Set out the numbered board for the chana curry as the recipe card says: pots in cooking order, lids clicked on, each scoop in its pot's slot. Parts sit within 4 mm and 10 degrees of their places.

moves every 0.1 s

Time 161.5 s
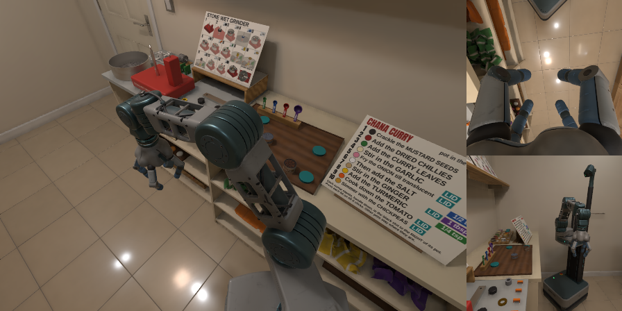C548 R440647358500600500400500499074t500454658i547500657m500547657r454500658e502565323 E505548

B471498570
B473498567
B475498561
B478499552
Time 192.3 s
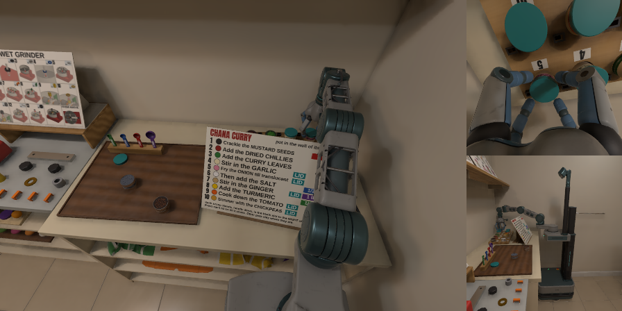C548 R588660430501600505449496586063t500459658i541500657m500541657r458500658e570593357 E505548

hold
hold
Rt500512500i489500501m500489501r512500500
hold
Rt500502500i499500500m500499500r502500500
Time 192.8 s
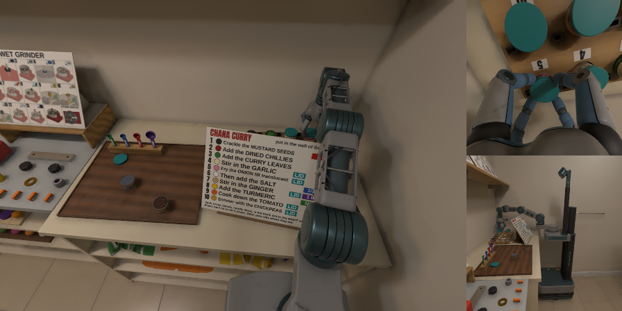C548 R588660430501600505449496586053t500465659i536500659m500537659r464500659e570593357 E505548

Rt500502498i496500498m500495497r504500498
Rt500506497i491500496m500489495r510500496
Rt500508496i489500495m500487495r512500495
Rt500507497m500489496r511500496
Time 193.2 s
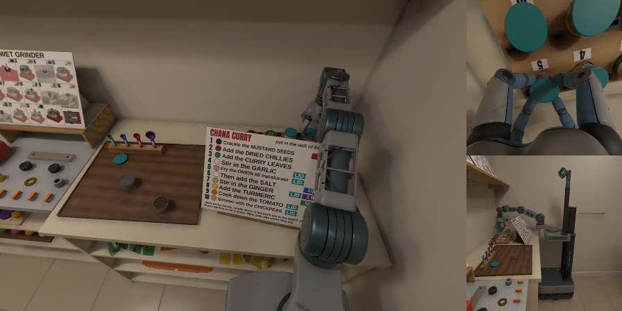C548 R588660430501600505449496586052t500465657i536500657m500536657r464500657e570593357 E505548

Ri490500496
Ri490500497
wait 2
R500502500t500512496i482500494m500481493r519500493
R500505500t500519492i471500487m500470486r530500486
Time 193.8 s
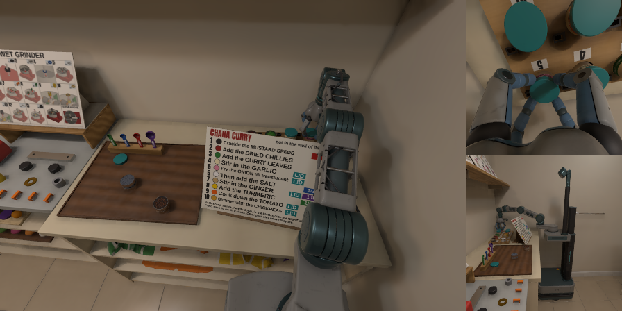C548 R588660430501600505449496586051t500466656i535500656m500536657r465500657e570593357 E505548

R500506500t500520491i470500486m500468485r531500485
R500506500t500520492
R500507500
R500506500
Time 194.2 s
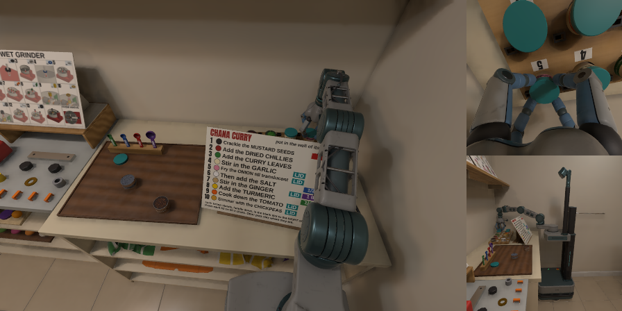C548 R588661430501600506449496586050t500466656i534500656m500535656r465500656e570593357 E505548

R500503500
R500499500
R500495499
R500492499
